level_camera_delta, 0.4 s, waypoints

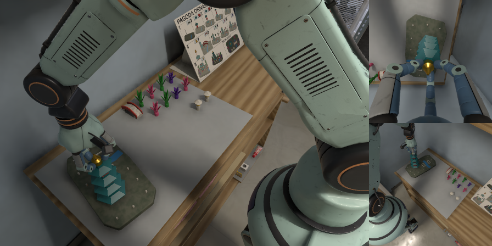R -229 530 345, -1 100 0, -92 -1 -40, 22, tips 0 -25 147, 14 8 148, -13 8 147. Base. Camera 1516, 0 75 66, 100 0 0

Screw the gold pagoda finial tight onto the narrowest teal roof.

R500500501500500500481t500519492i478487486m519489487 B500500500
